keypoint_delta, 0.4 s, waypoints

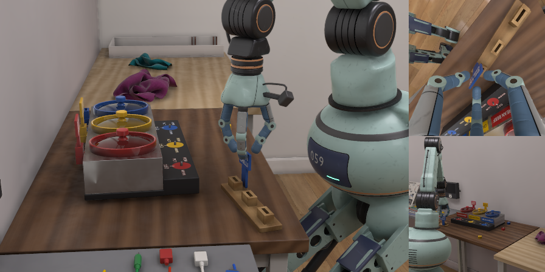R 79 363 1009, 0 100 0, -95 0 -32, 30, tips 0 -23 147, 20 11 147, -20 11 147. Base. Camera 456, 0 32 95, 100 0 0

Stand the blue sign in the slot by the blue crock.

R500516500485501495515501505t500507500i493496500m508496500 B500500500
